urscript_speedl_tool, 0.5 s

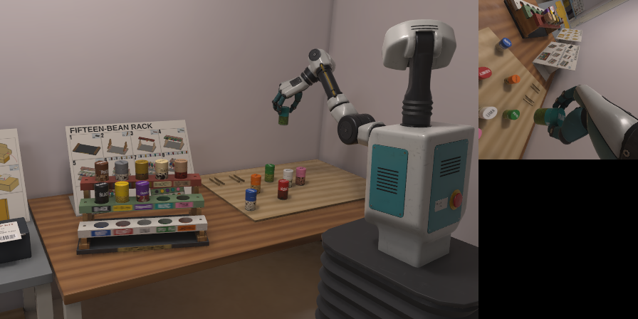R 185 302 1721, -18 88 44, -92 0 -38, 32, tips 15 23 124, 24 69 126, 7 70 125, -10 42 56, -22 42 51. Base. Camera 612, 1 28 96, 100 -4 0

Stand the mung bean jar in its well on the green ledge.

speedl(in_tool([0.000, 0.002, 0.000, 0.00, 0.00, 0.00]), a=5)
rq_move(209)
set_thumb([0.000, 0.000, 0.000])
set_index([0.000, 0.000, 0.000])
set_middle([0.000, 0.000, 0.000])
set_ring([0.000, 0.000, 0.000])
set_little([0.000, 0.000, 0.000])
set_base([-0.049, 0.071, 0.274])
